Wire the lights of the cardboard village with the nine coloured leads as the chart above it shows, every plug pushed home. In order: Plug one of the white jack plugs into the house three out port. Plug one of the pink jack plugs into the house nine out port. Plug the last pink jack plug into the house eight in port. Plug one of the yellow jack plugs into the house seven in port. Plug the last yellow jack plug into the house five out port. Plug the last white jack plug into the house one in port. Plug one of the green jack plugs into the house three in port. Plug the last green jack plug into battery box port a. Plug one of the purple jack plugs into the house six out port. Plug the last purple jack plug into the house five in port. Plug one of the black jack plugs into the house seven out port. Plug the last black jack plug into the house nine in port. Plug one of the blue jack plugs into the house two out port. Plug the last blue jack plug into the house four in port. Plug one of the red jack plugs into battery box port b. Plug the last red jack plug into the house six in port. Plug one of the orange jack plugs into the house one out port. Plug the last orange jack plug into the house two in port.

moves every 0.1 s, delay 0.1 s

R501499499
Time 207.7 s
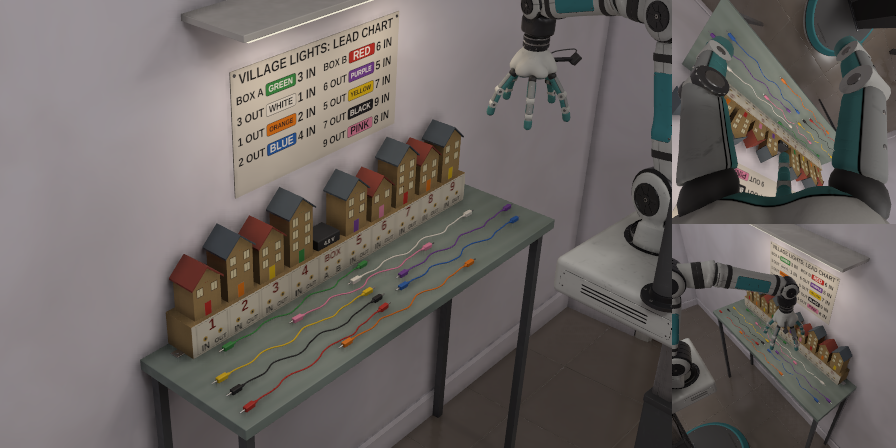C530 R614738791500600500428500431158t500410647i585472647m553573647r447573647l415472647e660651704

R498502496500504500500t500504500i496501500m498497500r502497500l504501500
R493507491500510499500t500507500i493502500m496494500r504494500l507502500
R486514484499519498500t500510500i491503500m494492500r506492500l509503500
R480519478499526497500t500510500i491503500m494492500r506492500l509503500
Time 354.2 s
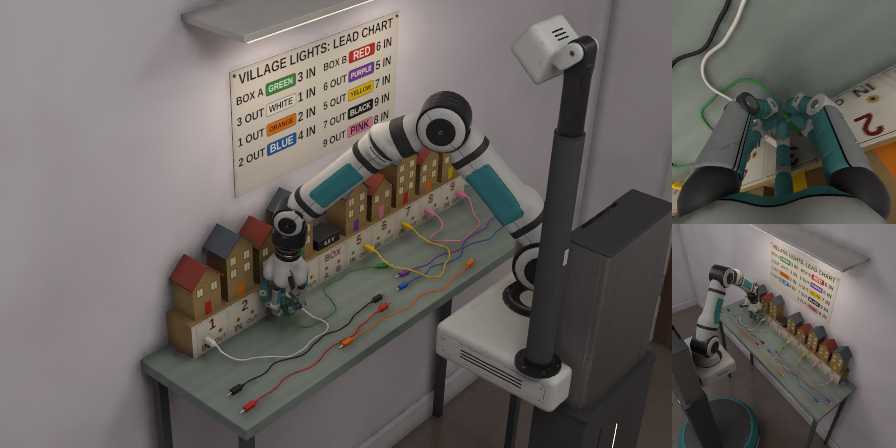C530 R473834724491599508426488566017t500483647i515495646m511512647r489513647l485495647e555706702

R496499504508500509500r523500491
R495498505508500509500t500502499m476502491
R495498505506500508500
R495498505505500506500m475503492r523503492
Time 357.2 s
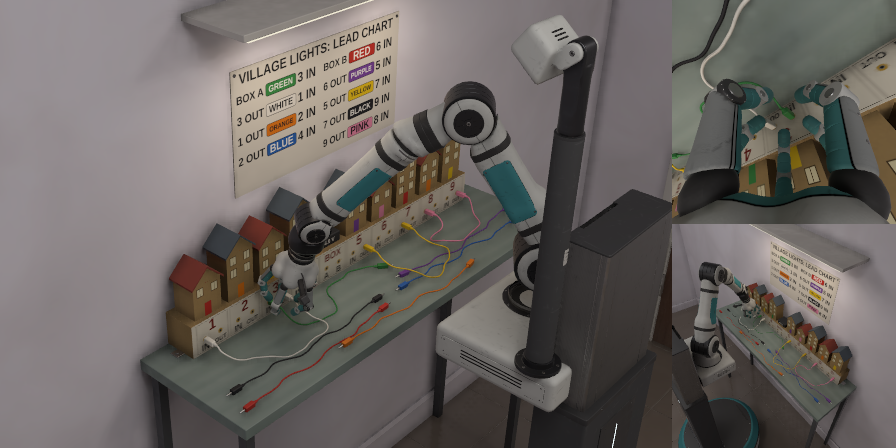C530 R475825719474594523430466562052t500466647i532490647m520528646r480527647l468489646e567698695

R538495519495496494500t500489500i511496500m507509500r493509500l489496500
R543495524494495493500t500489500i511496500m507509500r493510500l489496500
R543496527493494493500t500489500i511496500m507510500r493510500l489496500
R541497530493494493500t500489500i511497500m507510500r493510500l489496500
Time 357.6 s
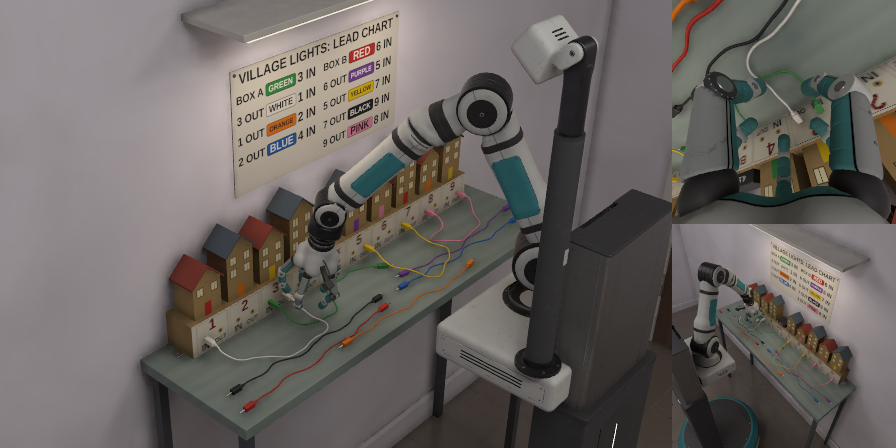C530 R489824727481597515424476560077t500453647i544485646m527537647r473537647l456486646e575695698

R539498533493494492500t500489500i511497500m507510500r493510500l489496500
R536498536493494492500t500489500i512496500m507509500r493510500l488497500
R534499538493494492500t500489500i512496500m507509500r493509500l488497500
R535500538493494492500t500489500i512496500m507509500r493509500l489497500
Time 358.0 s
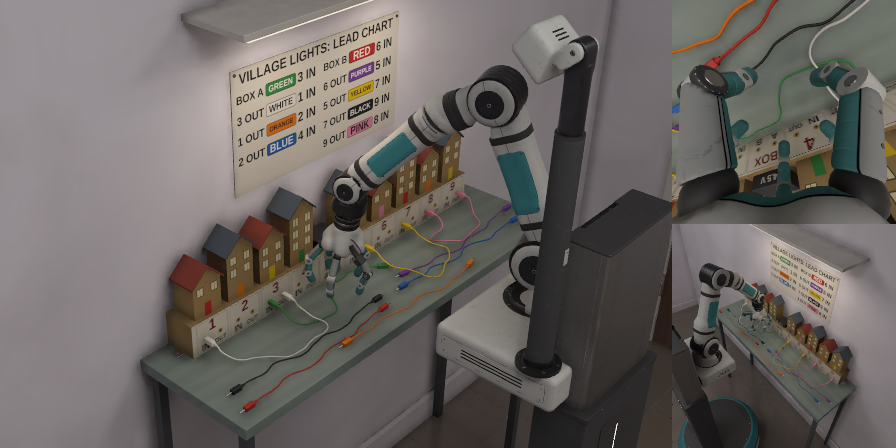C530 R506823740490599502417490554105t500439647i557482647m536549647r465549647l443481647e580693704

R536501536493494492500t500489500i511496500m507510500r493509500l489496500
R536502535493494492500t500489500i510497500m506509500r493509500l490496500
R538504534494494492500
R534503530495495493500
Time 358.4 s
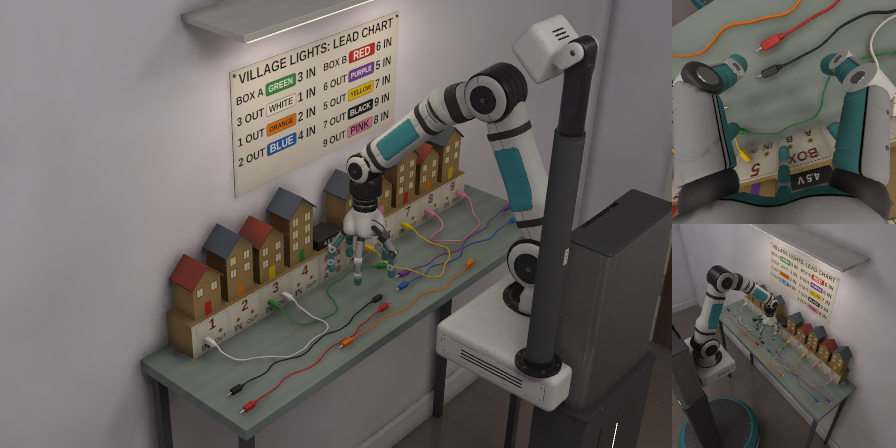C530 R521824756502600491412506547133t500425647i571477647m544560647r456560647l429477647e580695713

R527503522496496494500
R519502515497497496500l499500500
R513501510498498497500
R508500505
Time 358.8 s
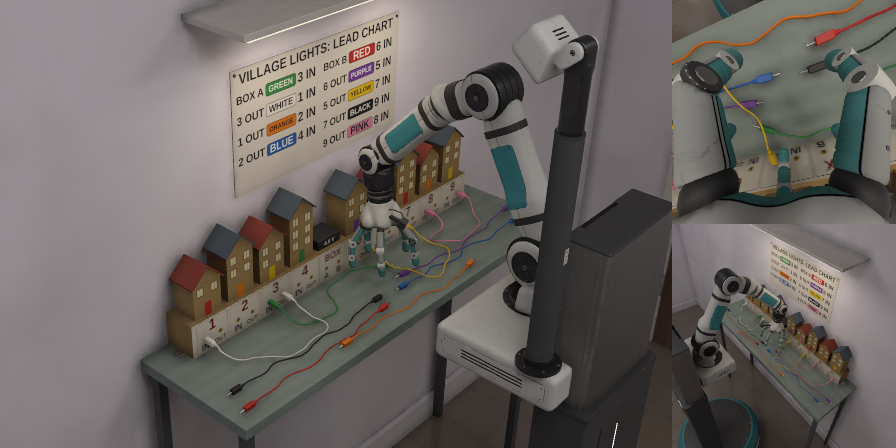C530 R533825766510598484410516540140t500421647i574476647m546563647r454563647l426476647e580698720

R504500502
hold
hold
hold
hold
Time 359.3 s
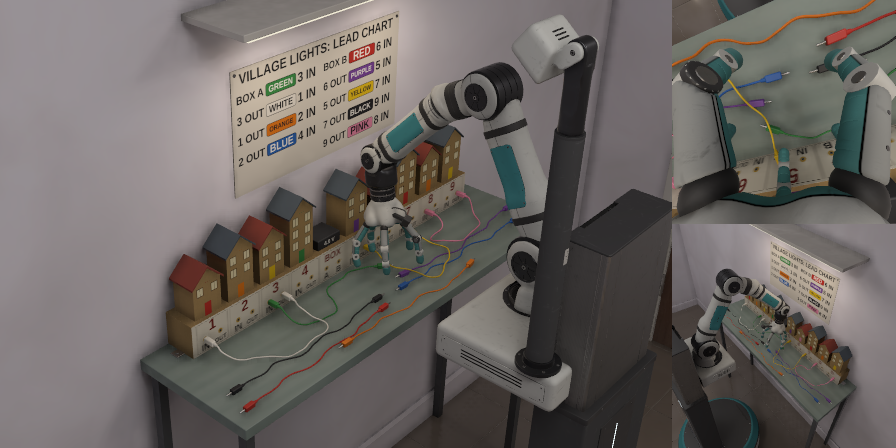C530 R535826767512598483410518539141t500421647i574476647m546563647r454563647l425476647e580698721

hold
R501500499
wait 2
R501499500
hold
R501501501500501500500
R499508503502506502500
R497515504505510503500
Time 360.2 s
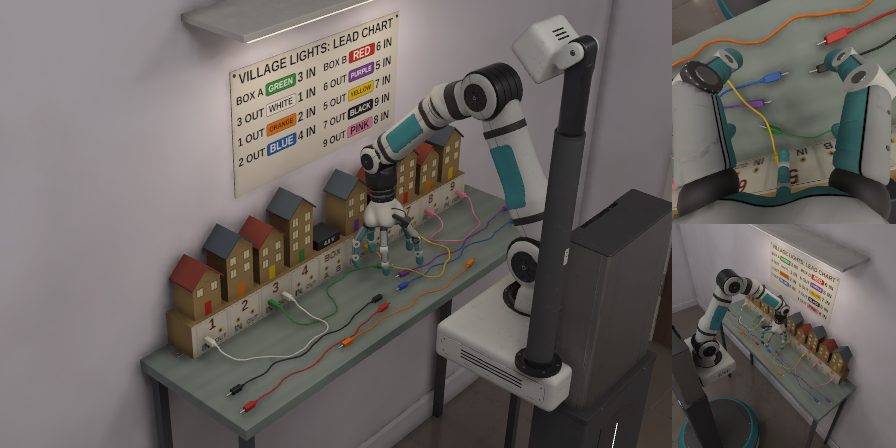C530 R534826768512598484410518541141t500421647i574476647m546563647r454563647l425476647e580698721

R498516503504507502500
R500514501
R501512501
R502510501r499501499
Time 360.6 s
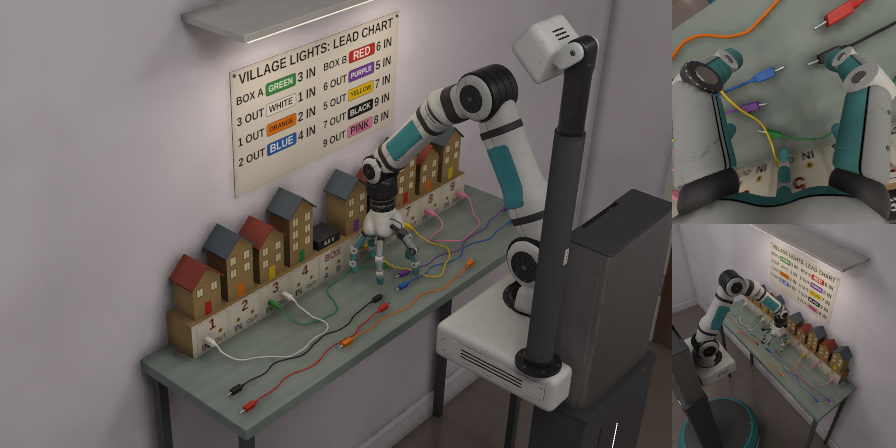C530 R533833769508599487414514549140t500421647i574476647m546563647r455563647l425476647e578700723

R503508502
R503507501499501500500r496501499
R505504499r495501499
R507502496r494501499
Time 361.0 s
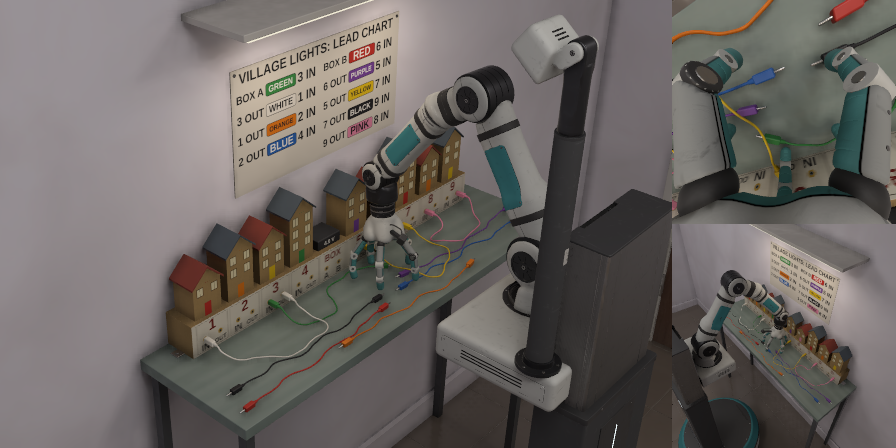C530 R534837769508599487414513549139t500421647i574476647m546563647r458564647l425476647e577701725

R507500493r493500499
R506499491
R505499489
R505499487r500499500
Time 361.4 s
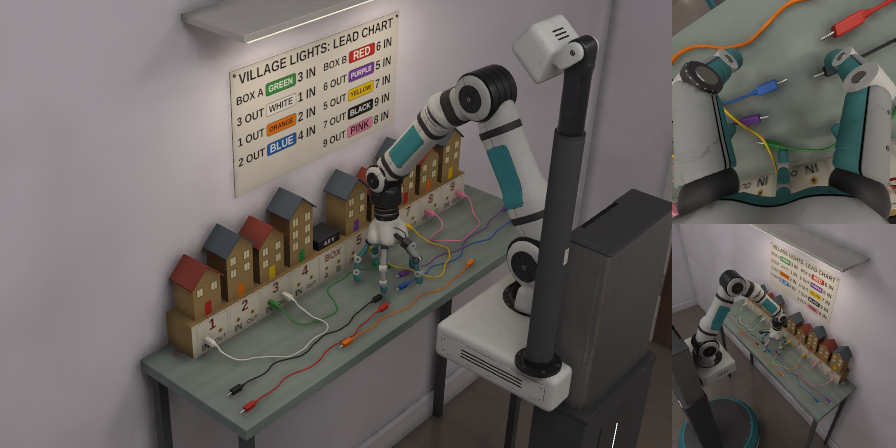C530 R536837766508599487414514549142t500421647i574476647m546563647r451564646l425476647e578700724

R505499486r502499501
R506500486r503499501
R505499488
R504499490r502500500
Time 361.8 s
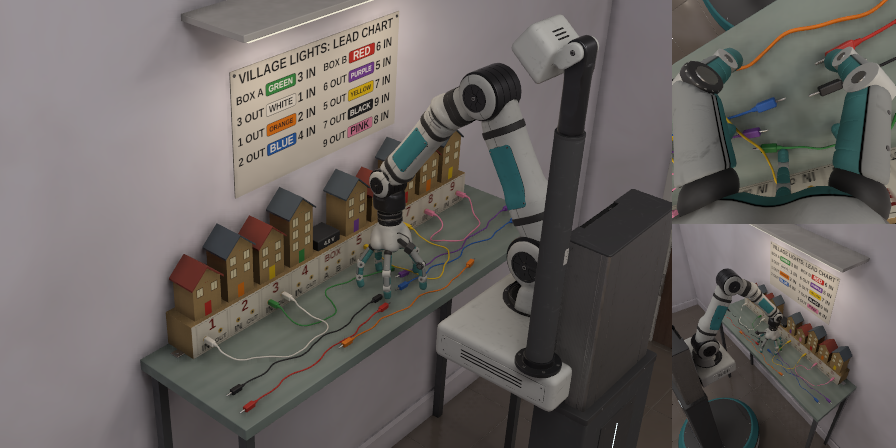C530 R538837760508599487414514549141t500421647i574476647m546563647r453564647l425476647e579699721

R503499492
R503499495t500502500i499500500m500499500r501499500l501500500
R501497499t500505500i496501500m498496500r503496500l504501500
R499494501t500508500i492502500m496494500r505494500l508503500
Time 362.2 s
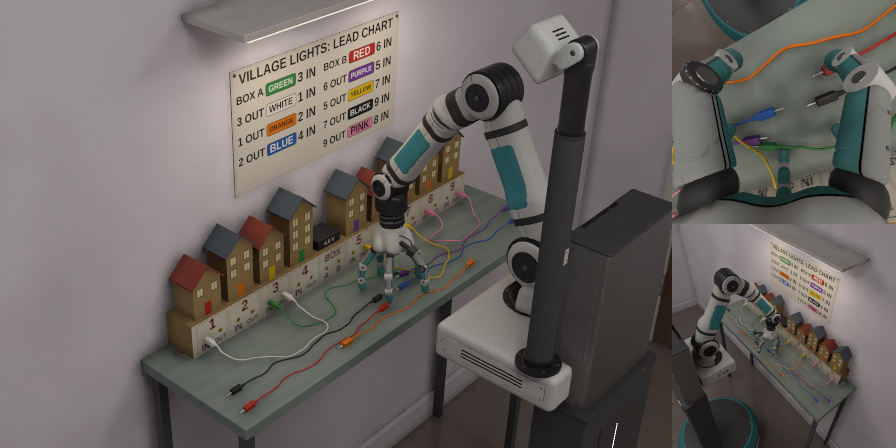C530 R539837757508599487414514549140t500422647i574476647m546563647r454563647l426476647e580697719

R499489502t500510500i490503500m494492500r506492500l510503500
R499487502t500509500i489504500m493491500r507491500l511504500
R500491501t500506500i489504500m493491500r507491500l511504500
Rt500505500i489504500m493491500r507490500l511504500
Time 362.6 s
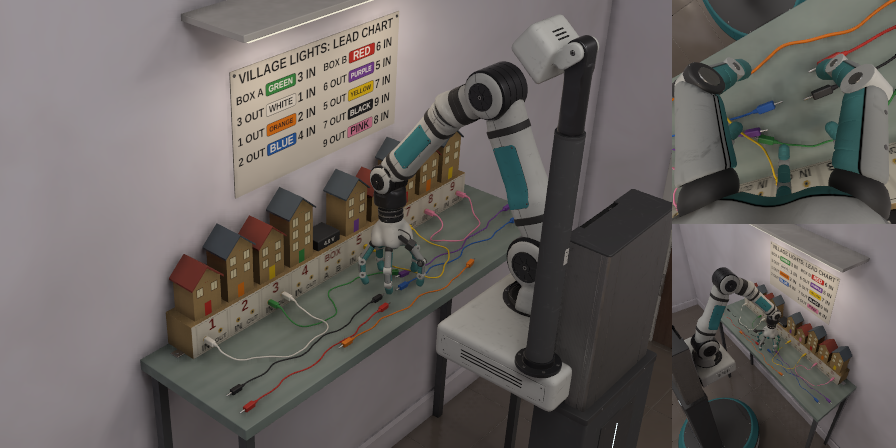C530 R538833758508599487414514549116t500433647i562480647m539553647r461554646l437480647e582696717

Rt500505500i489503500m493491500r507490500l511503500
Rt500507500i489503500m493491500r507490500l511503500
Rt500508500i489504500m493491500r507491500l511503500
Rt500508500i489504500m493491500r507491500l511504500
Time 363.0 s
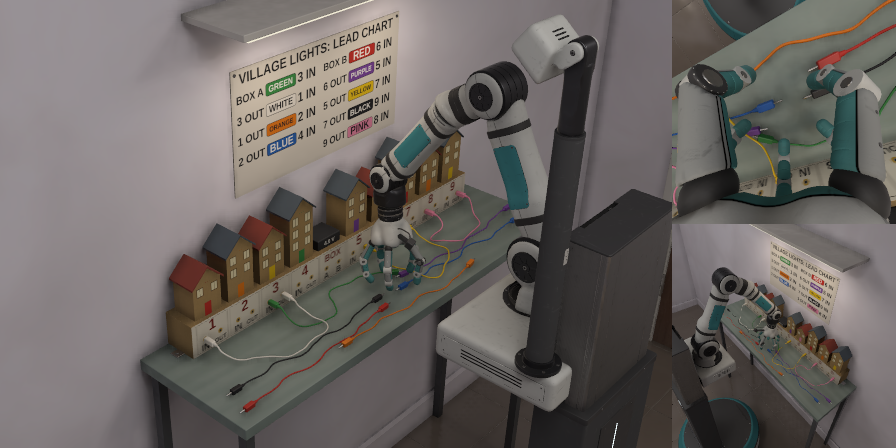C530 R538833758508599486414514549090t500442647i548484647m530541647r470541647l452484647e582696717

Rt500509500i489504500m493490500r507491500l511504500
Rt500510500i489504500m493490500r507490500l512504500
Rt500511500i495502500m496494500r506491500l510503500
Rt500511500i495502500m497495500r503496500l505502500
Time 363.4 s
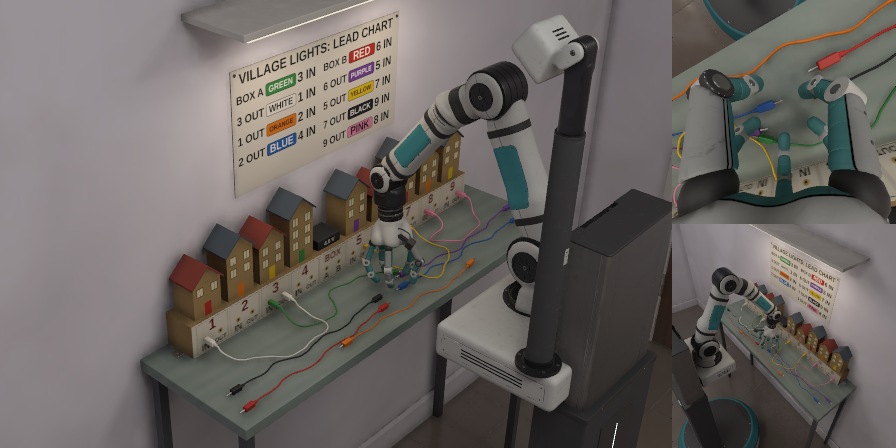C530 R538833758508599486414514549068t500452647i537488647m523531647r478532647l463488647e582696717

Rt500511500i496501500m498496500r502497500l503501500
Rt500501499i497501499m498498499l502501499
Rt500504499i492502498m495493498r505493498l508502498
R501499500500501500500t500502500i499500500m499499500r500499500l501500500
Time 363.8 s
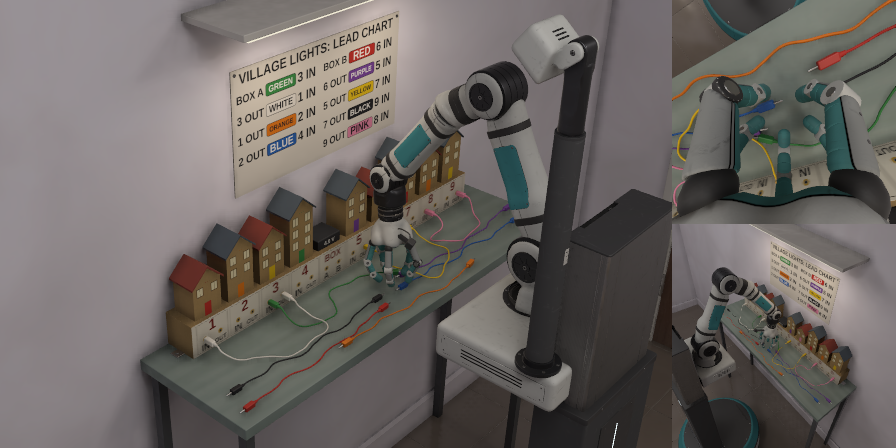C530 R538833758508599486414514549055t500461646i533490646m520527647r480528647l468490646e582696717

R501497503501507501500t500504500
R500495506501513501500t500504501
R500495507501516501500t500503499i495502498m498497498r503497498l504502498
R500495507501516501500t500502500i501500500m501501500r500501500l499500500
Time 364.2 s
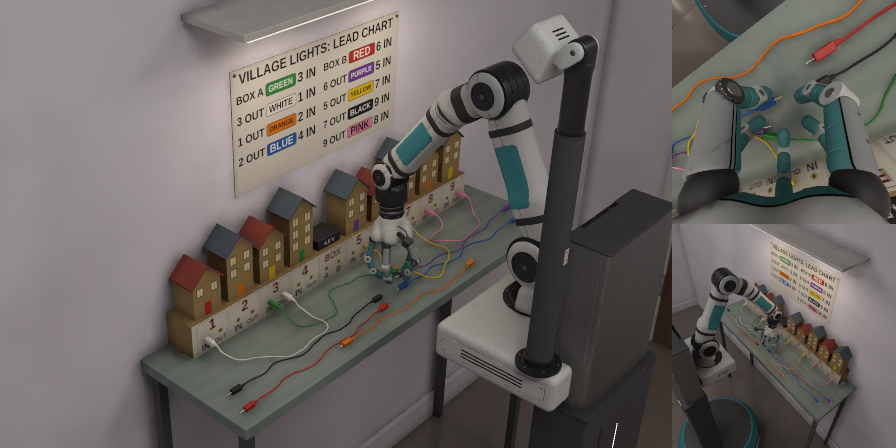C530 R537832759505599487421513560050t500466647i531490647m519526647r481526646l469490647e583696717

R500495507501516501500i501500500
R500496507501516502500
R499497507501516502500
R500497507501516501500
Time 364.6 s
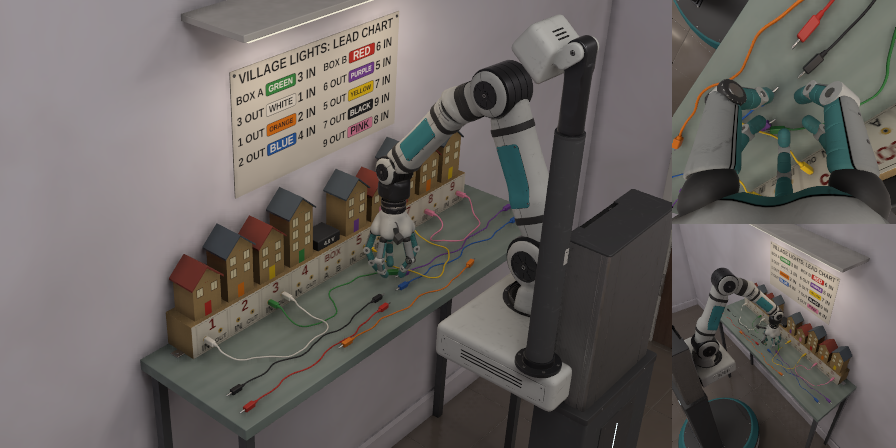C530 R537830763500599487438510578050t500467646i531490646m519527646r481527646l469490646e584695717

R500496507501516501500
R500496507501516501500
R500497507501516501500
R499498507501516501500
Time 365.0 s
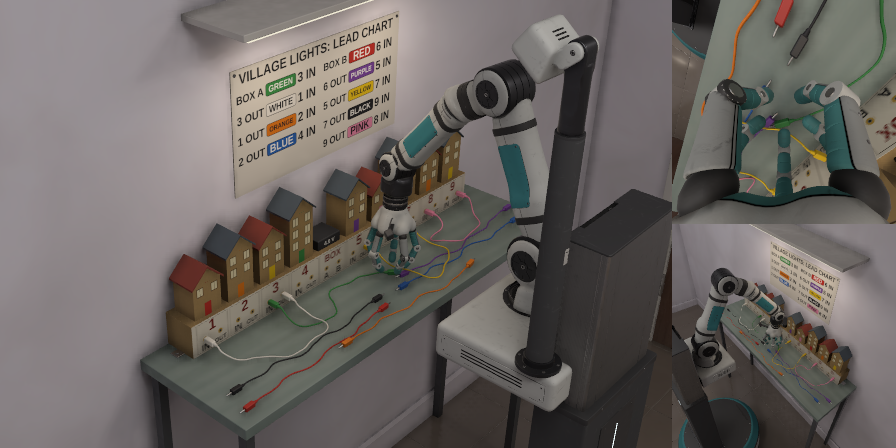C530 R536829766496599489458508591050t500467646i531490646m520527647r481527646l468490646e585695717

R499499507501516502500
R500499507502516502500
R500498507502517501500
R500499506501517501500
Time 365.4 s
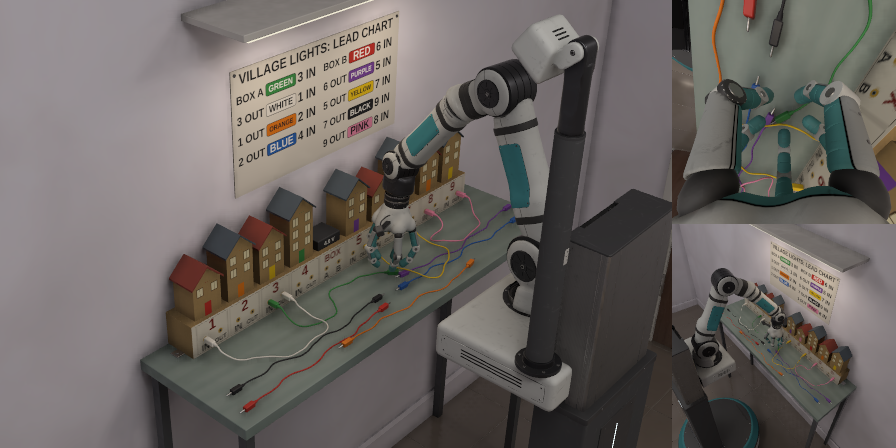C530 R535829769492599493482506598050t500467646i531490646m520527647r481527646l468490646e586695718

R500500506501516501500
R500500507501516501500
R499500507501516502500
R499500506501515502500
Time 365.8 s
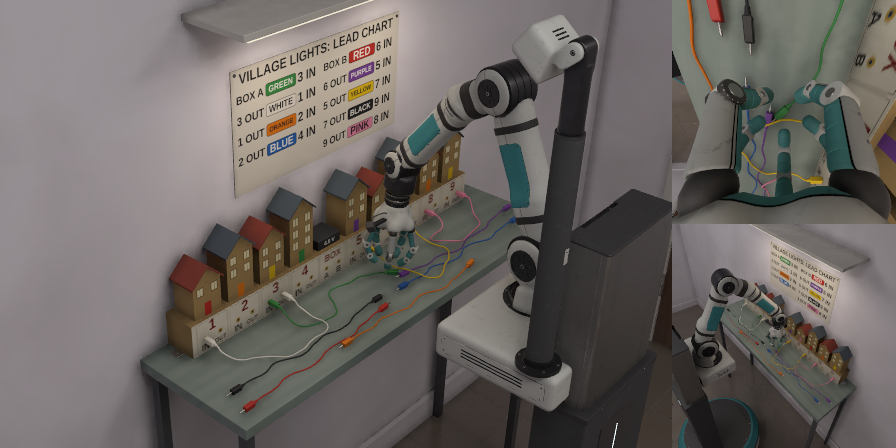C530 R534829772489599496507505600050t500467646i531490646m520527647r481527646l468490646e586695718

R501500503501509501500
hold
R501499500
hold
R500500500t500501500i499500500m499499500r500499500l501500500
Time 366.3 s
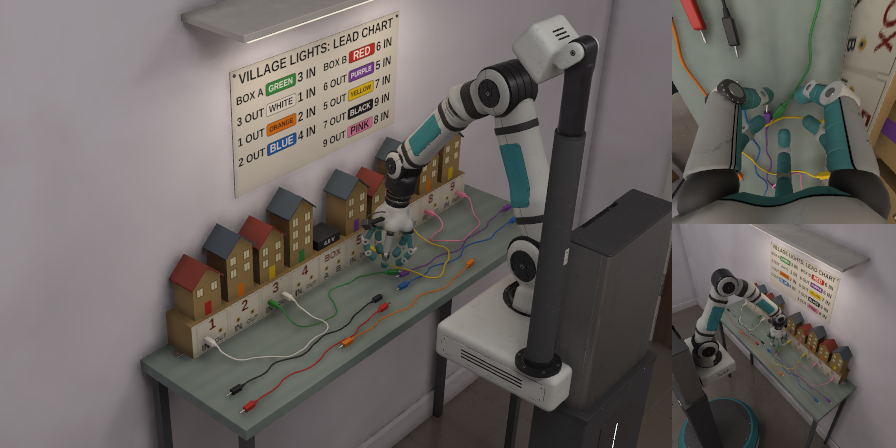C530 R534829774488599499517504598050t500467646i531490646m520527647r481527646l468490646e587695718

R499507500t500505500i496501500m497496500r502496500l504501500
R497514501
R497517501t500501499i498500499m498498499r501498499l502501499
R497516501500499500500t500505498i493502497m495494497r505494497l507502497
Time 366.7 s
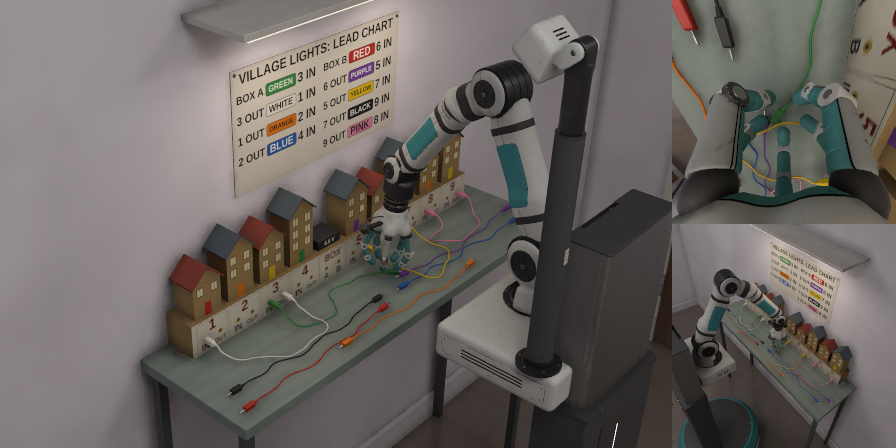C530 R533834774488599498517504598043t500471646i528491646m517524647r482524646l471491646e585696720

R499512501t500499500i501500500m499500500r500501500l499500500
R500508500t500503499i497501499m498496499r502497499l504501499
R501505500t500498502i503499502m502502502r498502502l498499502
R501505499t500502501i499500501m499498501r500500502l502501501
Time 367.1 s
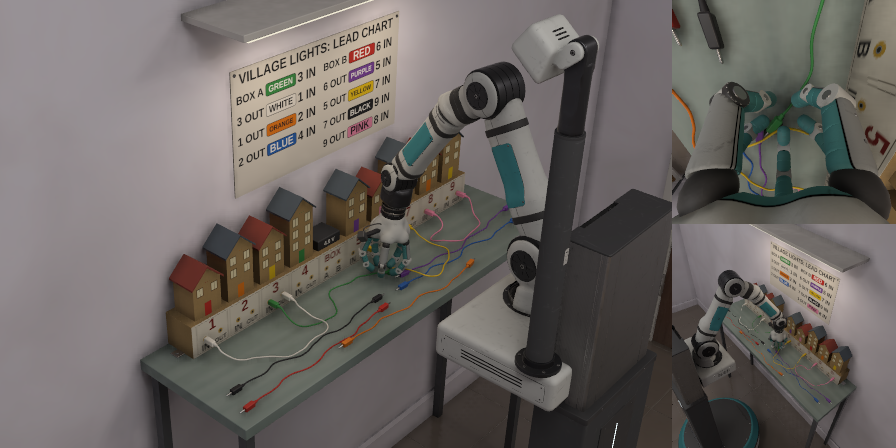C530 R532838774488599499516503599036t500473645i526492645m515521645r485520644l474492645e582699723

R501505499t500505501i496501501m497496501r502498503l504501501
R501506498t500509500i491503500m495493500r504496503l508503500
Rt500511500i490504500m494491500r503496503l510503500
R502505497t500505500i491503500m497496500r503496504l507502500
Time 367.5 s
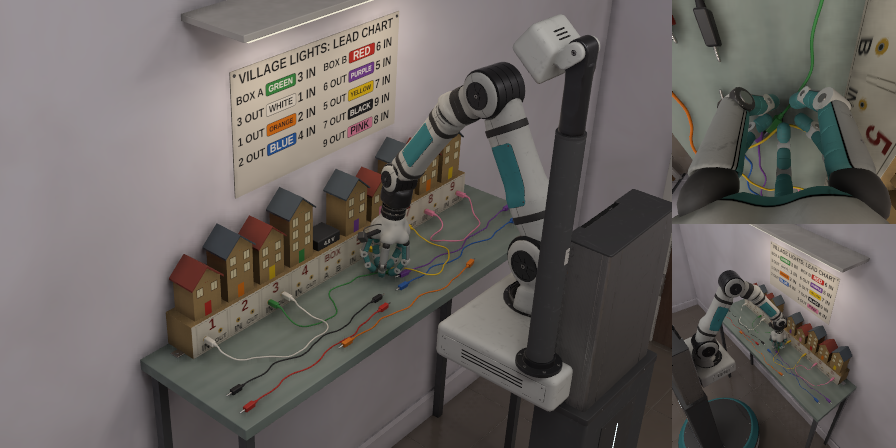C530 R532838775488599499516503599023t500479647i522493646m512517647r490514643l479493647e581699724

R504504498t500505500i496501500m497496500r497502504l505502500
Ri496501500r497502504l504501500
R504502499t500504498i496501498m496495497r496502502l505502498
R504502499t500505497i493502496m494493495r498499501l508503496
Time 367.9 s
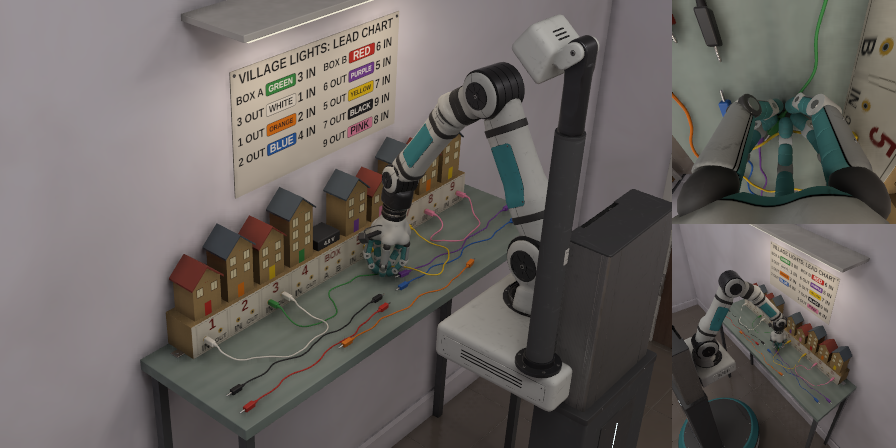C530 R532839775488599499516503599011t500485647i515495647m510513647r497509642l485495647e581699724

R501502498t500503499i496501498m496495497r496501502l505502497
R496501498t500499501i501500501m499500500r495504504l500501500
R493500498t500496502i504499502m501503501r494506505l497500501
R494499498m501503501r495507505
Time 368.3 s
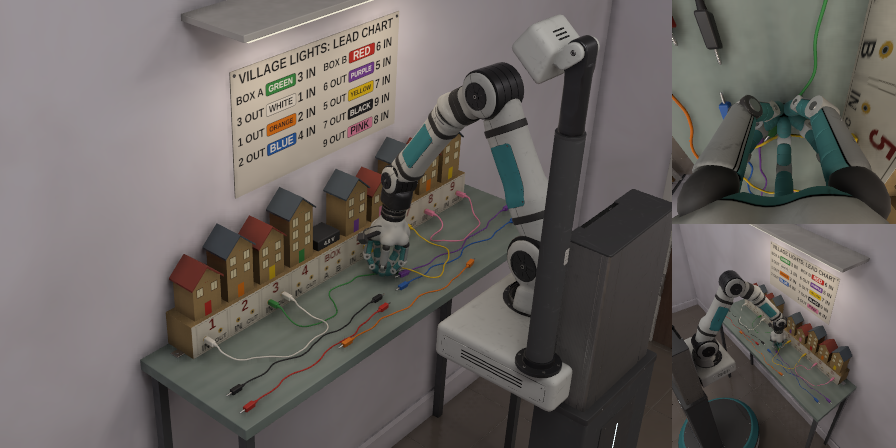C530 R531839774488599498516504599007t500487646i512496645m508511646r495507642l487495646e581699724

R497498499r496505503
R500497500r497505503
R501492500
R501487500r498504502
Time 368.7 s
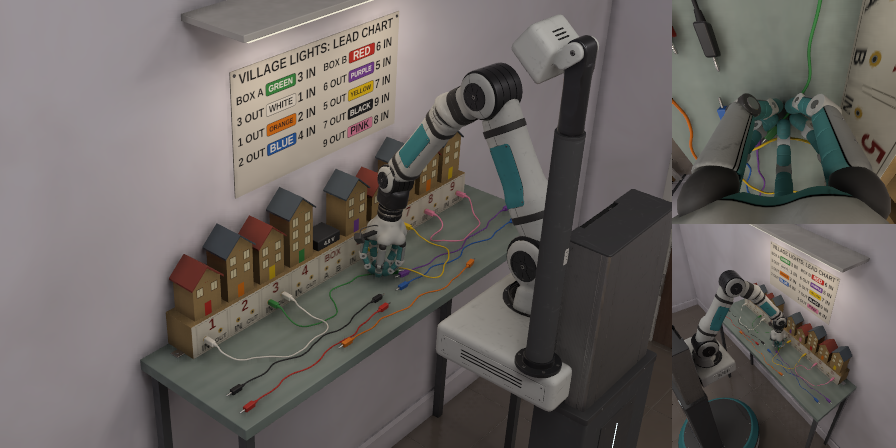C530 R530838774488599498516504599016t500484647i515495646m509513647r490513646l485495646e580699724

R501484499r500501500
R501483499r501499499
R501489500
hold
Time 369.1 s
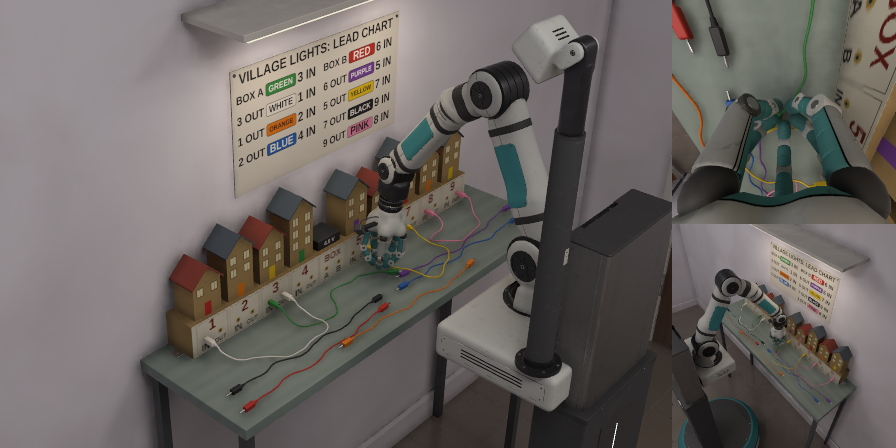C530 R530832774488599498516504599017t500484647i515495646m509513647r490514647l485495646e583697721

R501499500
hold
hold
hold
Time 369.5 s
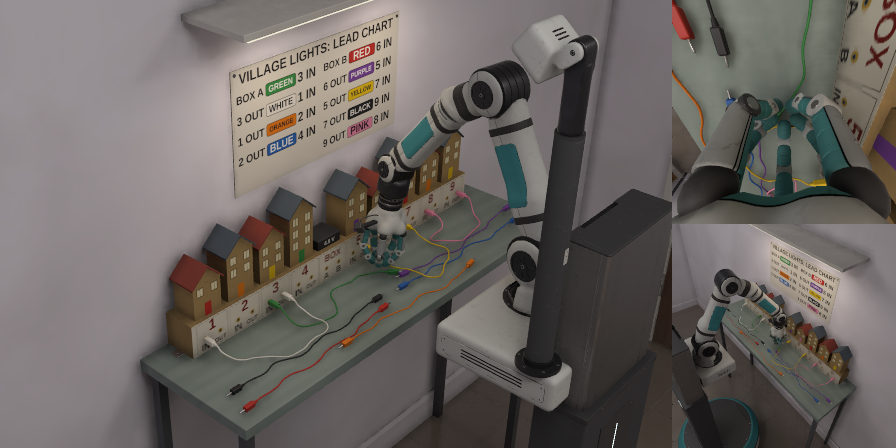C530 R530832774488599498516504599016t500484647i515495646m509513647r490514647l485495646e583697720

R505497498500499500500t500497500i503499500m502503500r498502500l496499500
R509495496500498500500t500493500i507498500m504506500r496505500l493497500
R511493495500497500500t500490500i509497500m506508500r494508500l490497500
R510494496500497500500t500489500i511496500m507509500r493509500l489496500
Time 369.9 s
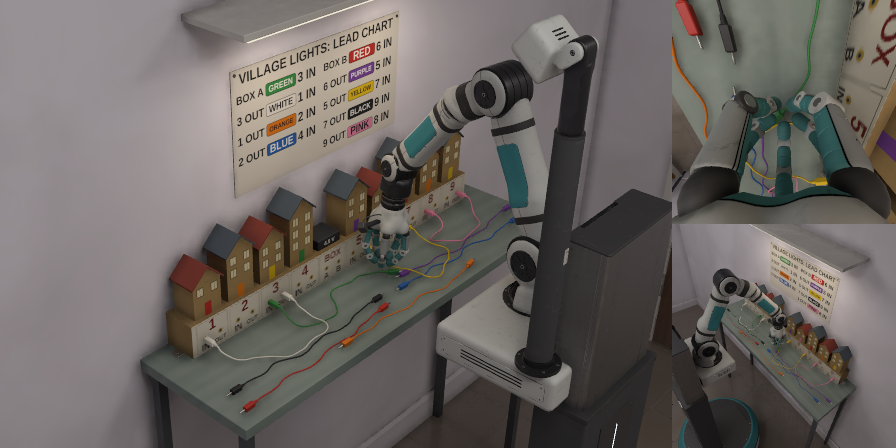C530 R532831773488599498514504599024t500480647i519494646m511516646r488516646l481494646e585696719

R507496500500497500500t500489500i511496500m507509500r493509500l489496500
R504498502500497500500r495507500
hold
R501500500
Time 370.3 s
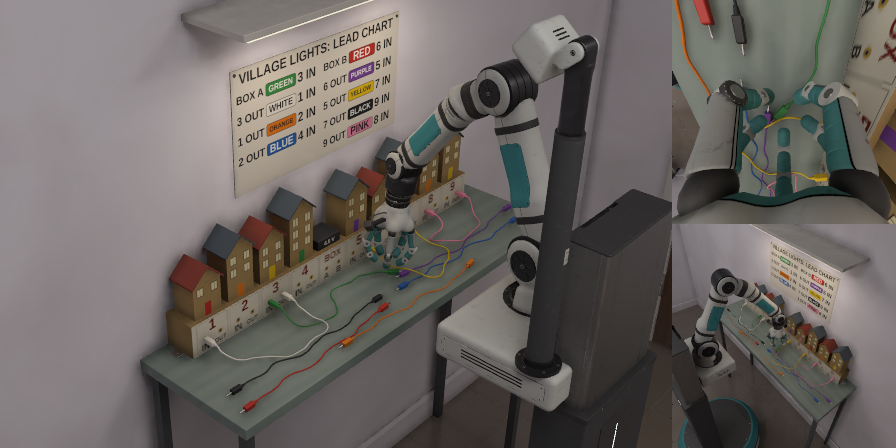C530 R534829773488599498510504599048t500468647i530490646m518526646r481526646l470490646e587695718

Rm501501500
R501499500
R500500500500499500500t500502500i499500500m499499500r501499500l501500500
R495506501500495501500t500505500i496501500m497496500r503496500l504501500
R490514502500491501500
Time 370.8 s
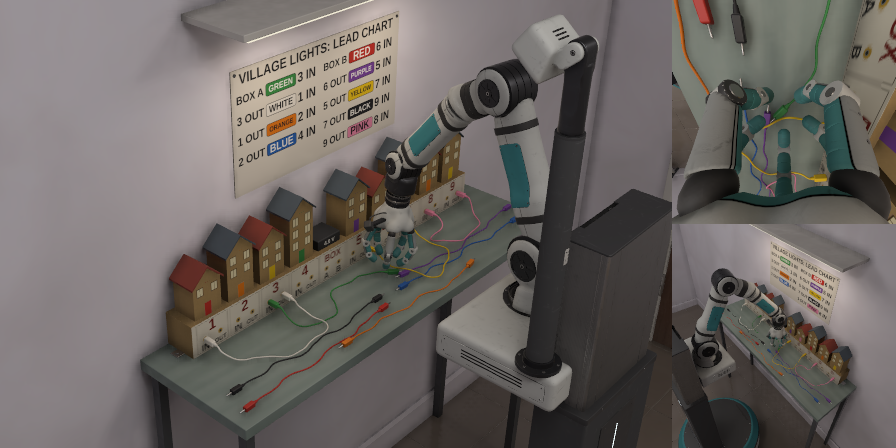C530 R534829773488599497510504599050t500467647i531490646m519527646r480527646l469490646e586695718

R488518502499490501500t500501500i500501500m500499500r500499500l500501500
R489518501499491501500t500505498i495502498m497495498r503496498l505502498
R494514501500495501500t500501500i499501500m500499500r501499500l501501500
R499509500501498501500i499500501l501500501
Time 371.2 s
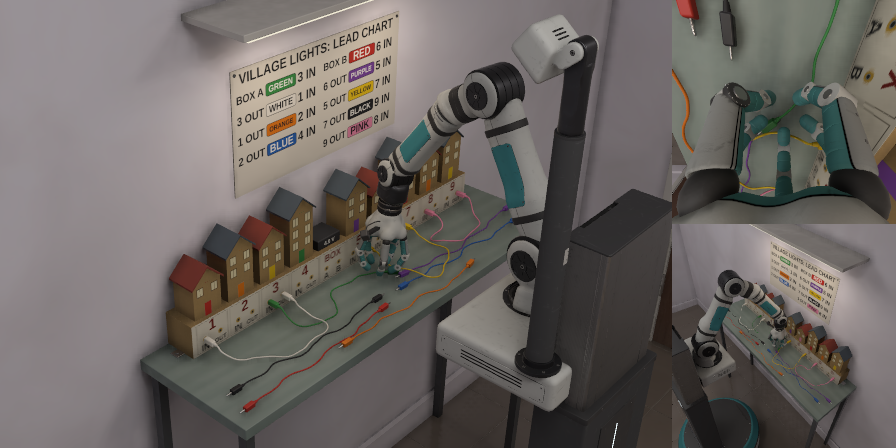C530 R529837774488599495496505600042t500472646i528491646m517523646r483524646l472491646e581699724

R501505500t500498501
R502503499r499500501
R504501500m500501500
R507500501
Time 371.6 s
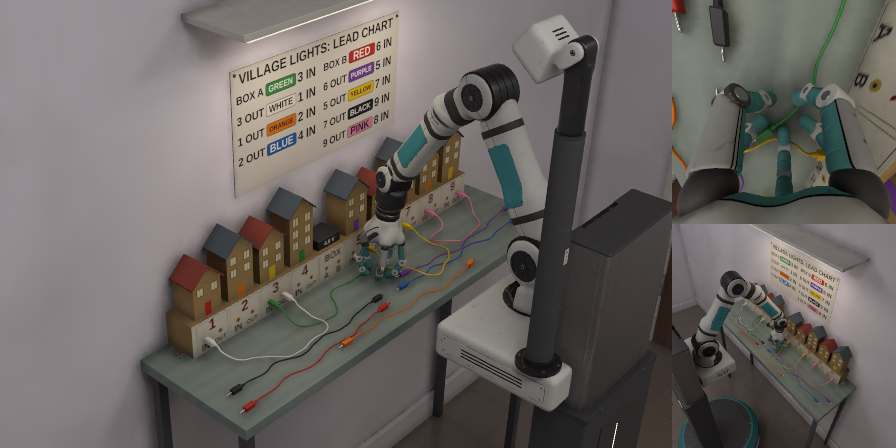C530 R528840774487599495494504600040t500472647i527491647m517522646r484523646l472491647e579701725

R509499502
R508499502t500502500i498501500m499499500r501499500l501501500
R506499501t500506500i495502500m497496500r503496500l505502500
Rt500509500i492503500m495493500r505493500l508503500
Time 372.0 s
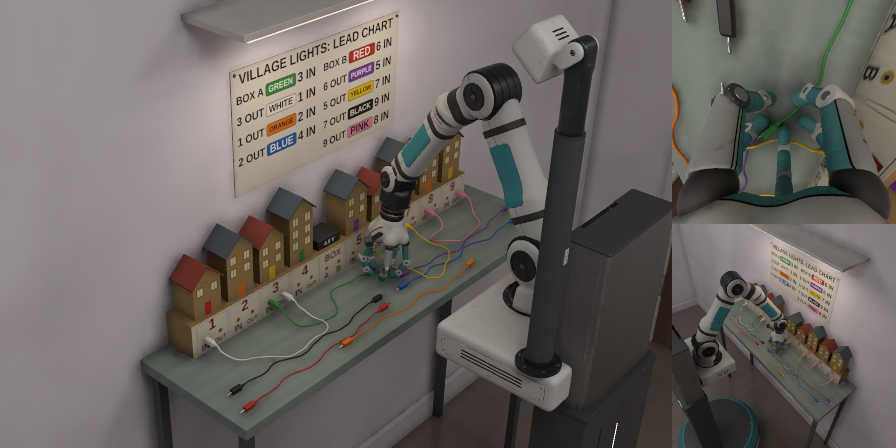C530 R531840774487599495494504600040t500472647i527491647m517523646r484523647l473491647e581700726

R502499500t500510500i490503500m494491500r506491500l510503500
R502500500t500506500i494502500m494492500r503495500l505502500
R503500501t500505500i494502500m497496500r499500500l506502500
Rt500502499i497501498m499498499r502496498l504502498
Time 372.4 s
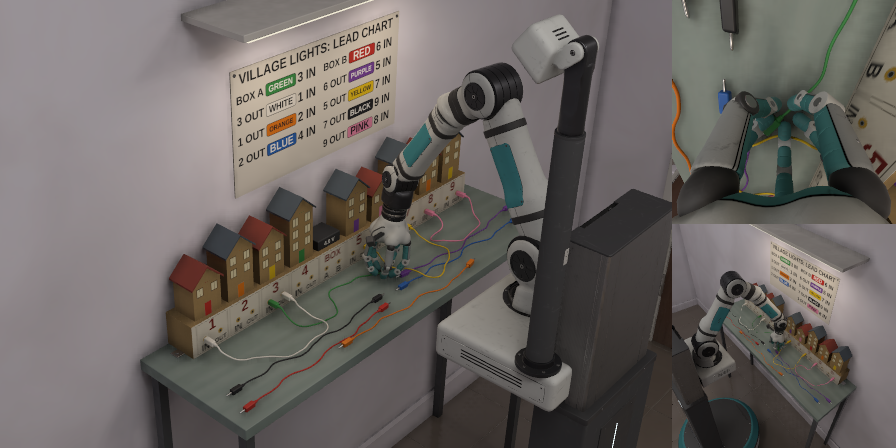C530 R532840774487599495494504600021t500482647i518494647m511515647r489517648l481493647e581700726

R502499500t500505497i492502496m496495496r505491496l509504496
R502499500t500509495i488504493m493491493r509485492l513506492
R503499500t500510495i486504492m492489492r509484491l515507491
R502499500t500496502i504499502m503504503r497498501l498503501
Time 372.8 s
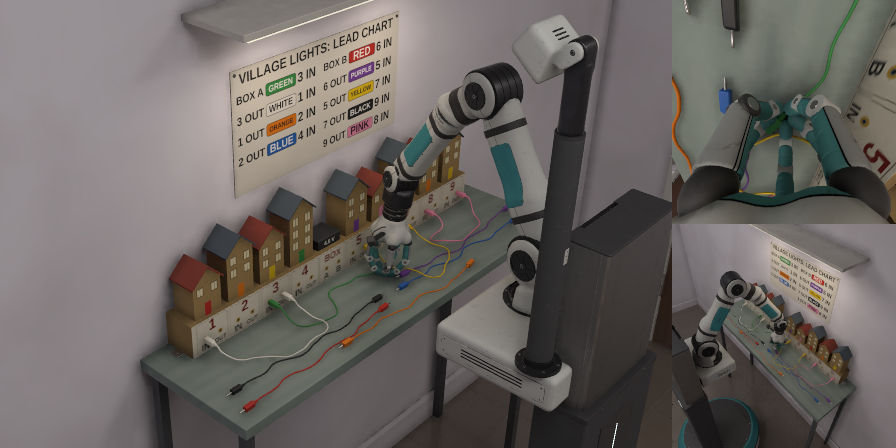C530 R533840775487599495494504600010t500488644i512496644m507509644r493515646l486492646e581700726

R498499499i506498504
R493498498i507498504r495498501l496504502
R491498497i504499502r496497500l498505501
R491498497i501500500r496496499l499505499
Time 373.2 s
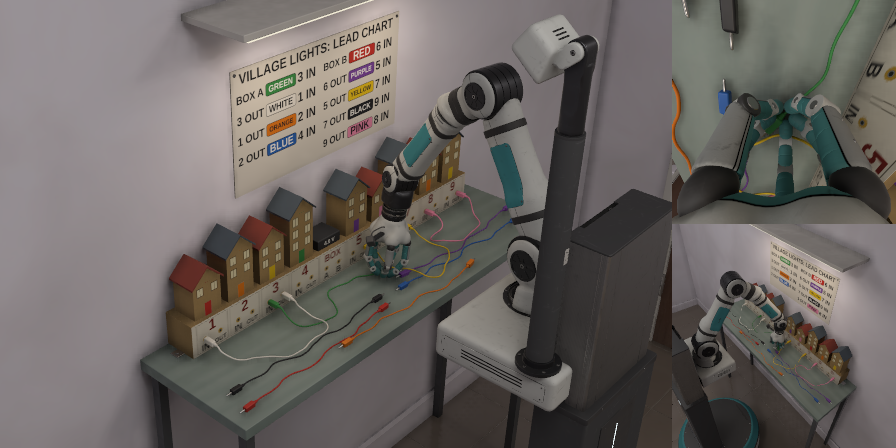C530 R531840774487599495494504600016t500485646i515495647m509512646r492516648l484492647e581700725

R495497498r497495499l501505499
R499496500i499501499r498494498l502506498
R501492500r499494498l503506498
R501487500r499493498l504506498
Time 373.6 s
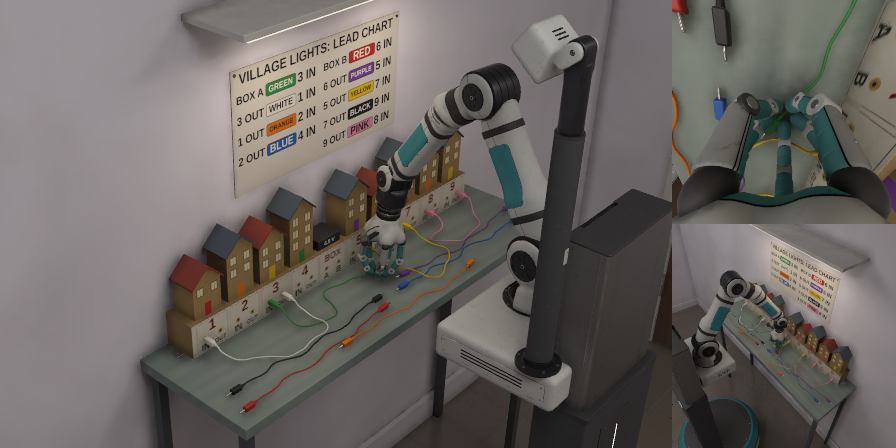C530 R529839774487599495494504600018t500484646i516495647m509513646r489516648l481493648e580700725

R501484499r500493497l505506497
R501483500r500492497l505507497
R501489500l505507497
R501496500r500492497l506507496
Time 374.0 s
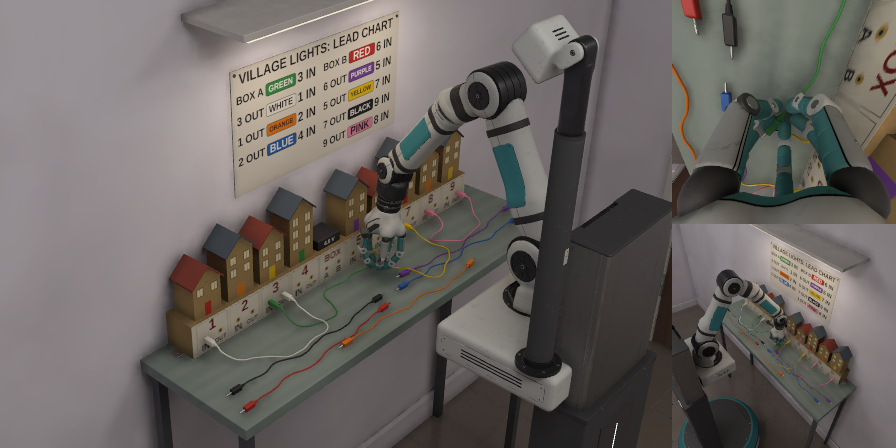C530 R529833774487599495494504600018t500484646i516495646m509513646r490516648l482493648e583698722

Rr500491497
Rl506508496
Rr500490496l506508496
R501498499500499500500
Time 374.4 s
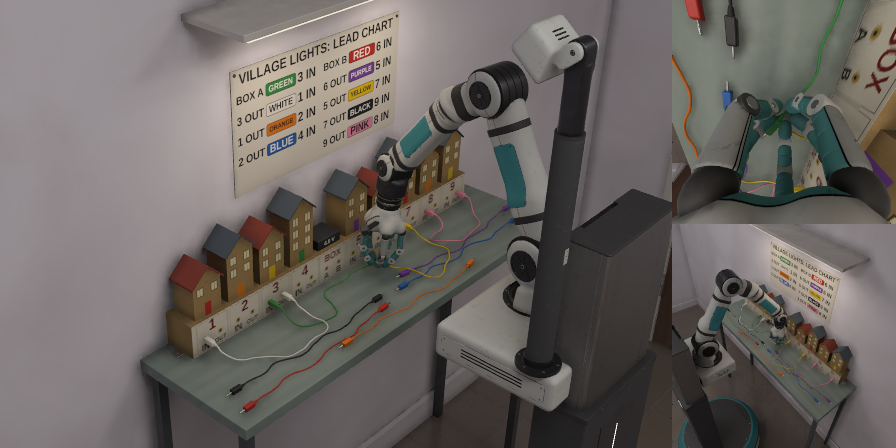C530 R529832774487599495494504600017t500484646i516495646m509513646r491515647l483493647e583697721

R500496497500494500500r499489496l507509496
R497493494501488500500
R495490489501480500500r499489496
R493487486502473500500r499488496l507510495
